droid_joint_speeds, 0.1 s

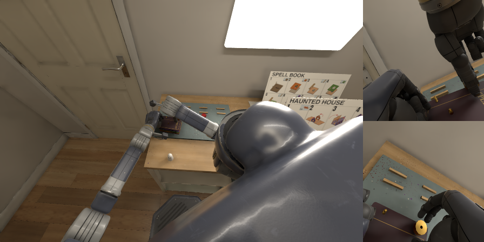R joints 65 39 -78 108 3 -105 75, 451 -340 70, 0 0 -100, 51 -86 0, 34, tips 15 23 124, 24 72 125, 6 71 125, -10 40 63, -21 39 59. L joints -16 37 -50 61 4 -12 36, 515 -271 61, 27 -58 -77, -60 52 -61, 0, tips 21 -44 80, 17 -49 125, 6 -43 74, -10 -40 66, -22 -39 60. Torso joints 572. Base. Head -41 52. Camera 89 -51 627, 46 -41 -79, -66 -75 0

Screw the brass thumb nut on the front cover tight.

[1.03, 0.07, -0.55, 0.35, 0.61, 1.16, -1.45, 0.64, 0.000, 0.000, 0.000, 0.000, 0.000, 0.000, 0.000, 0.000, 0.000, 0.000, 0.000, 0.000, 0.000, 0.000, 0.000, -0.01, -0.01, 0.02, -0.01, -0.02, 0.01, 0.00, 1.00, 0.000, 0.000, 0.000, 0.000, 0.000, 0.000, 0.000, 0.000, 0.000, 0.000, 0.000, 0.000, 0.000, 0.000, 0.000, 0.005, 0.000, 0.000, 0.00, 0.00, 0.00]
